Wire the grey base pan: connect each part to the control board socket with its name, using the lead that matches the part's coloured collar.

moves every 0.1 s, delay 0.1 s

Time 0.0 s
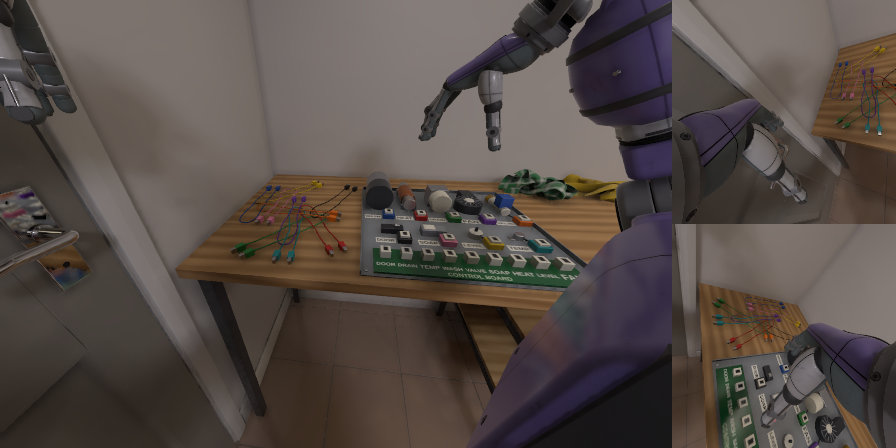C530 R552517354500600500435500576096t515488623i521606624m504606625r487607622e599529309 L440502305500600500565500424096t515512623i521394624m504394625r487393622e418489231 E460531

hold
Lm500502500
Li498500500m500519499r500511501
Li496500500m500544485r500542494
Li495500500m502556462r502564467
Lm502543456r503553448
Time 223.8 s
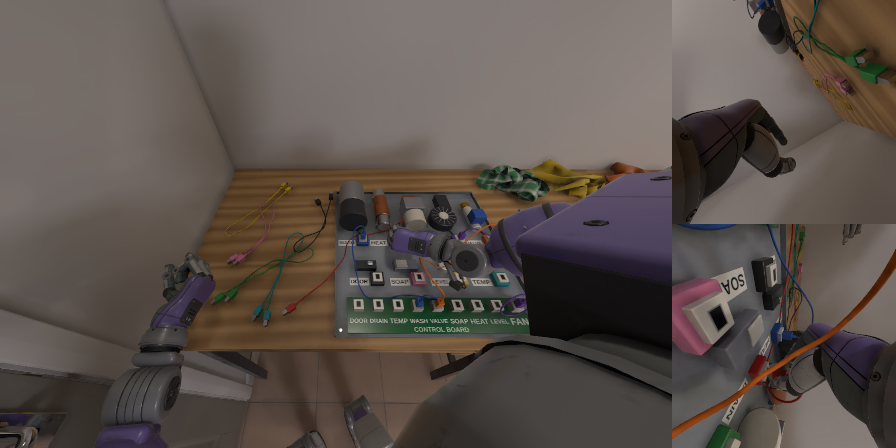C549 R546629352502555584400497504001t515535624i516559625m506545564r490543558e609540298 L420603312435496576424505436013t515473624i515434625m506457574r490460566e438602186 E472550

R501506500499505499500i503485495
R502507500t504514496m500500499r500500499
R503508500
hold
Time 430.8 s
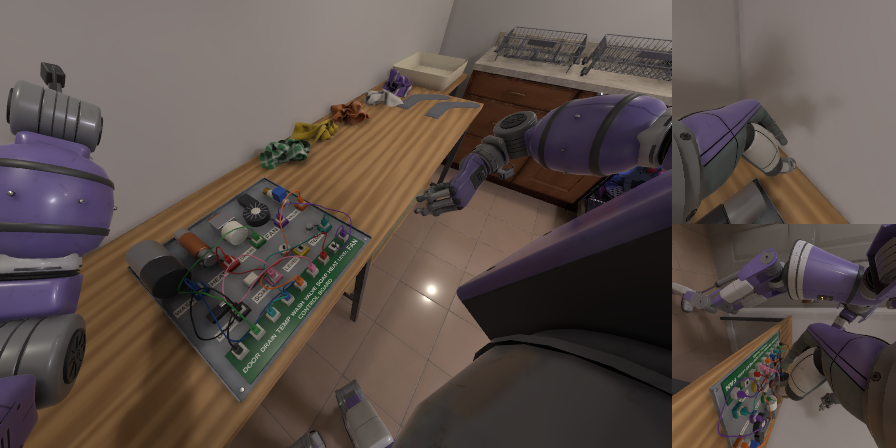C549 R550592345427564524468499405013t515527625i515567626m506543574r490540566e610528296 L372567345469573561589500545013t515473625i515434625m506457574r490460566e416569262 E472550

R498500500 B498497487
hold
hold
hold
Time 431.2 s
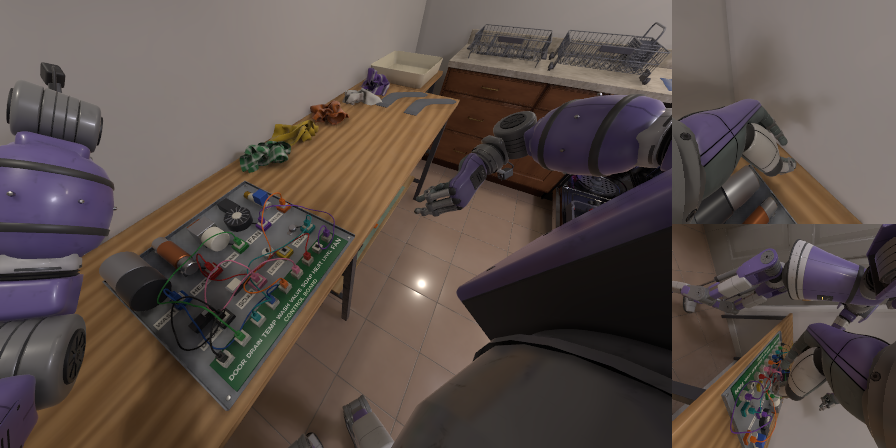C549 R550592345427564524468499405013t515527625i515567626m506543574r490540566e610528296 L372567345469573561589500545013t515473625i515434625m506457574r490460566e416569262 E472550

hold
hold
E513499
E540497
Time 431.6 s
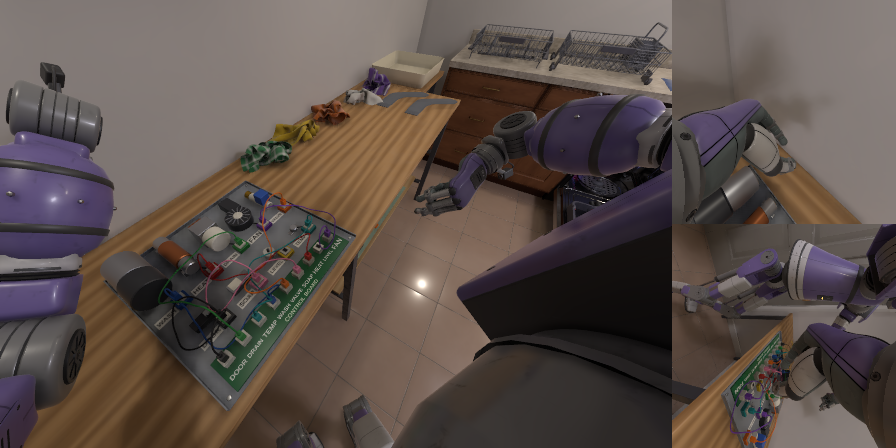C549 R550592345427564524469499405013t515527625i515567626m506543574r490540566e610528296 L372567345469573561589500545013t515473625i515434625m506457574r490460566e416569262 E472550

E576493
E607490
E626488
E628488
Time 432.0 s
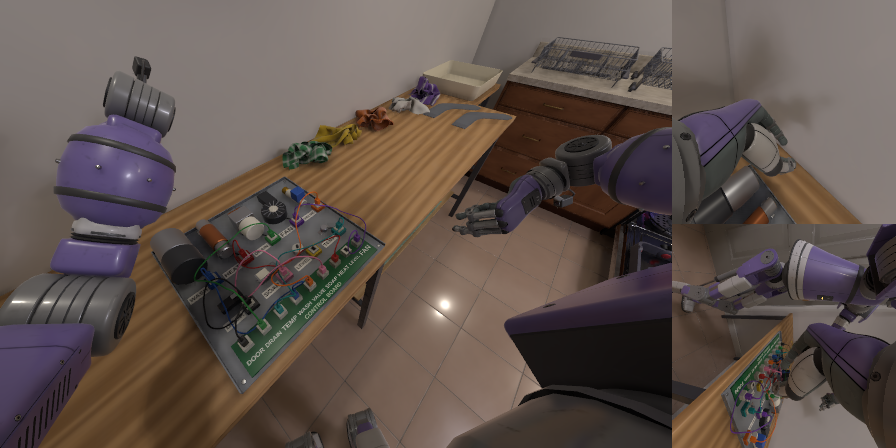C548 R576593330435565540447499415013t515527625i515567626m506543574r490540566e622528268 L402568373484573567597500523013t515473625i515434625m506457574r490460566e425570281 E486549

E611490
E580493
hold
hold
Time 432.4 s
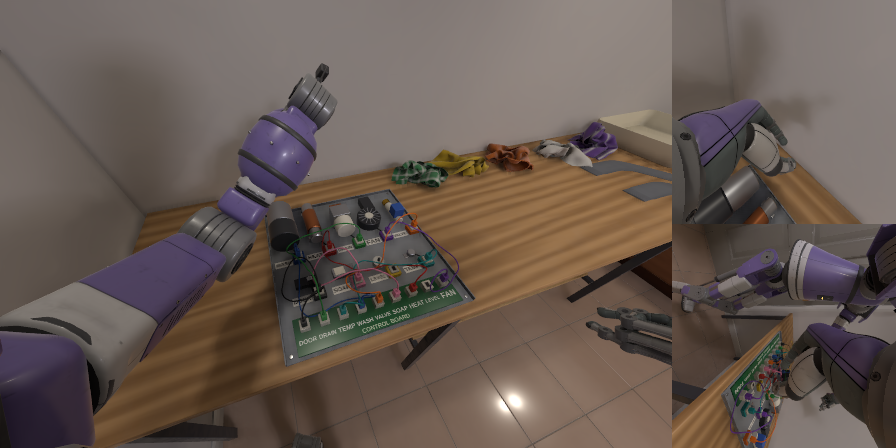C546 R612593283461565566413499450013t515527625i515567626m506543574r490540566e624529206 L479568402517573566597500474013t515473625i515434625m506457574r490460566e456571311 E514546

hold
hold
hold
hold
hold
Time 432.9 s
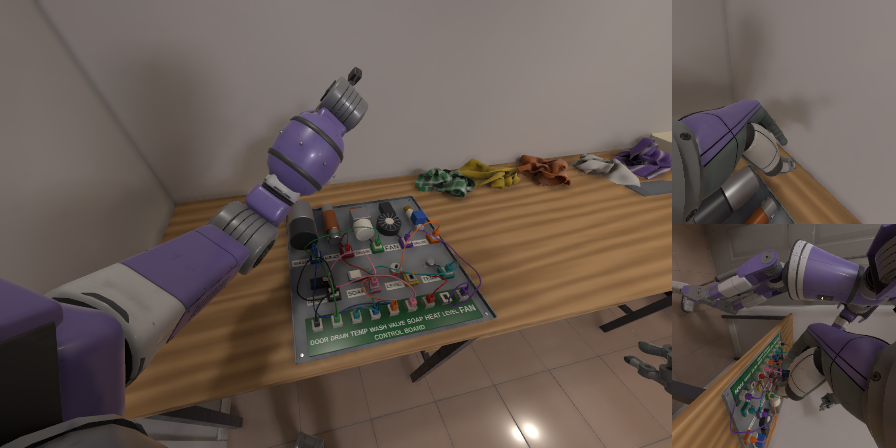C545 R615594275466565568410499456013t515527625i515567626m506543574r490540566e622529198 L491568403522573565595500468013t515473625i515434625m506457574r490460566e462571313 E518546

R499504506 L490506497
R498509512 L479512494
R496514518 L467520492
R495515521 L460523490
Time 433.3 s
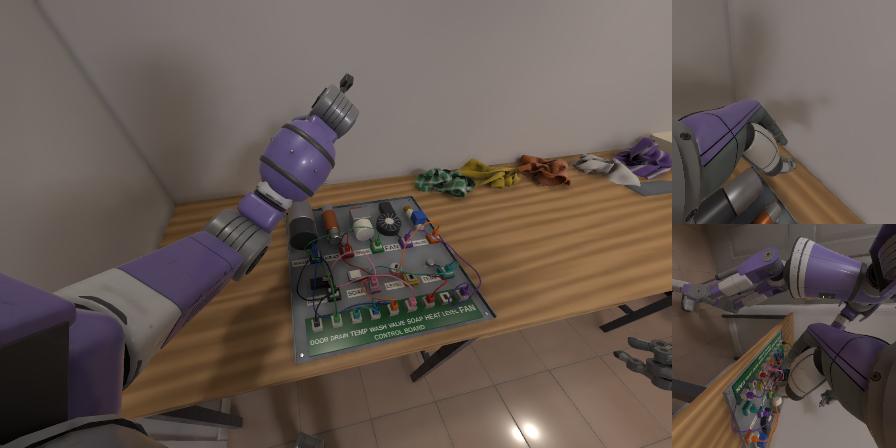C545 R615596278466565568410499456013t515527625i515567626m506543574r490540566e622533199 L485572401522573565595500468013t515473625i515434625m506457574r490460566e458573312 E518546

R495518523 L452529488
R495517524 L449531486e454522475
R495517522 L446534486
R496514519 L447533487500501500500
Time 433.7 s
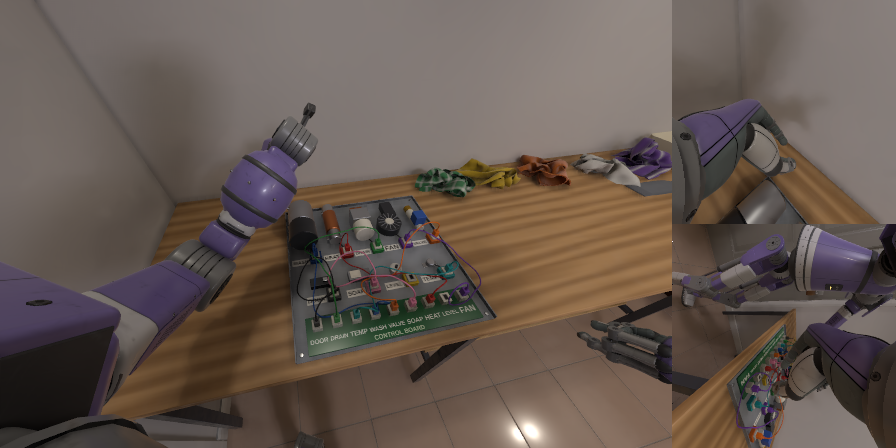C545 R613603288466564568410499456013t515527625i515567626m506543574r490540566e622548204 L465584396522573565595500468013t515473625i515434625m506457574r490460566e442583304 E518546

R497513516 L447534487
R498510512 L449533487
R499507508 L449535487e462505467
R499504505 L448537487e463501467
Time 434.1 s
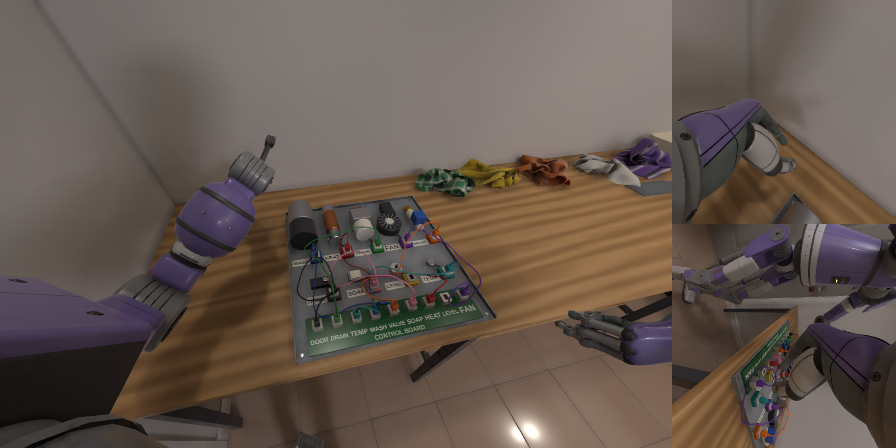C545 R611608294466564568410499456013t515527625i515567626m506543574r490540566e620555210 L443598391523573565594500467013t515473625i515434625m506457574r490460566e425589290 E518546

L449537487
L449538488
L450540489
L453541490
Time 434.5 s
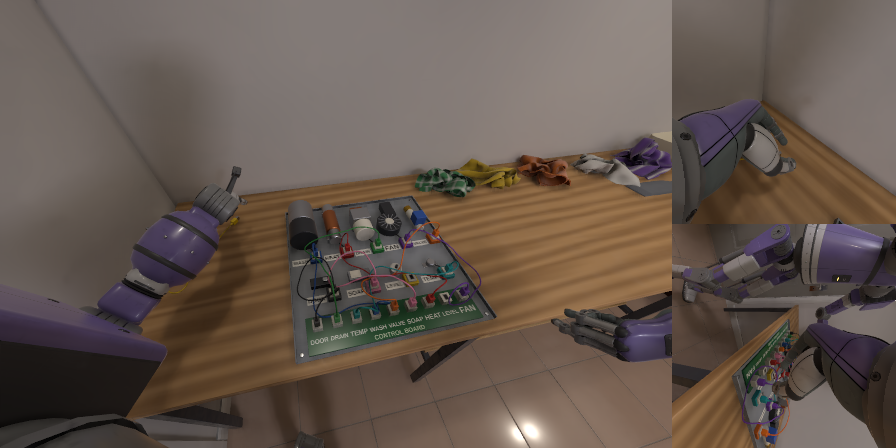C545 R611609295466565568410499456013t515527625i515567626m506543574r490540566e620557212 L422613386523573565594500467013t515473625i515434625m506457574r490460566e412589277 E518546

L461539492e488498484
L470535495
L481529499
L490522501
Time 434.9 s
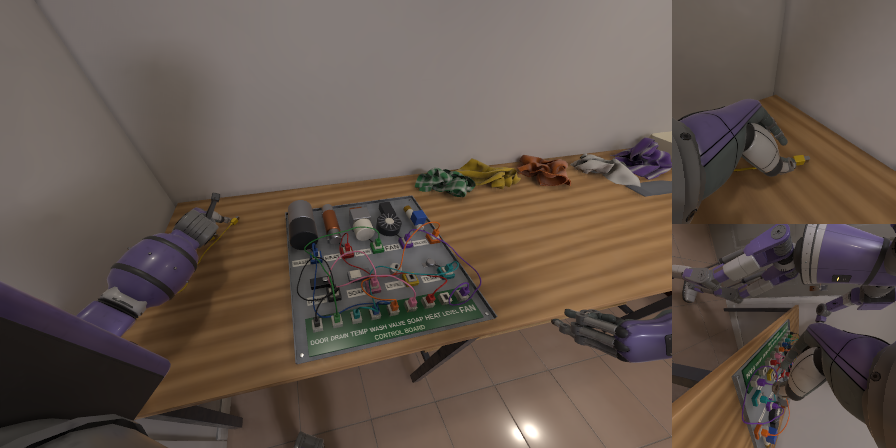C545 R611609294466565568410499456013t515527625i515567626m506543574r490540566e620557212 L407629383523573564594500467013t515473625i515434625m506457574r490460566e407589270 E518546

L497512501
L499504500
hold
L500500500
hold
